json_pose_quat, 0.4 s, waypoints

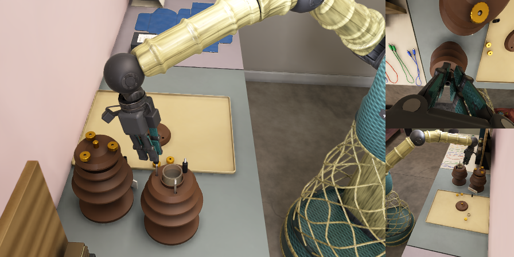R 949 -161 1088, -15 16 -98, -74 -67 0, 13. Base. Camera 1189 420 1765, -39 -62 -69, -87 49 5
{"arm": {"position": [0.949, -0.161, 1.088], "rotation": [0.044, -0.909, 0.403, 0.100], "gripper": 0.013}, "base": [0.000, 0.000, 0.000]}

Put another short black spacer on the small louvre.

{"arm": {"position": [0.948, -0.161, 1.081], "gripper": 0.009}}
